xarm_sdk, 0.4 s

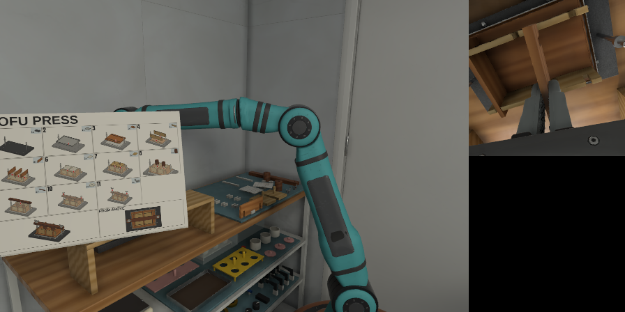R 643 479 155, 0 -1 -100, 5 -100 1, 7. Base. Camera -340 890 489, 73 -65 -22, -66 -75 1
arm.set_servo_cartesian([643.2, 478.9, 155.0, 179.7, 0.1, 2.6])
arm.set_gripper_position(53)
base.move(0.0, 0.0, 0.0)

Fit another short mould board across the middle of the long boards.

arm.set_servo_cartesian([651.7, 503.6, 136.9, 179.9, -0.2, 8.4])
arm.set_gripper_position(0)
base.move(-0.1, 0.0, 0.0)
